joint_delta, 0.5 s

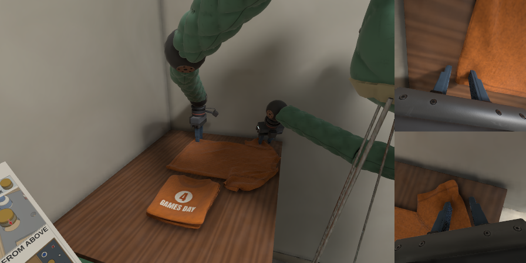R joints -8 -2 7 109 -14 -75 26, 614 -346 18, 39 -26 -88, -55 -84 0, 36. L joints 67 -6 -110 38 88 -63 -102, 876 -152 13, -2 4 -100, -48 87 4, 36. Torso joints 942. Base. Camera 26 562 501, 71 -59 -38, -65 -76 -4

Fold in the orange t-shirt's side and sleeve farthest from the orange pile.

R503498499496499499501486 L500509501513497503504483 B500500500
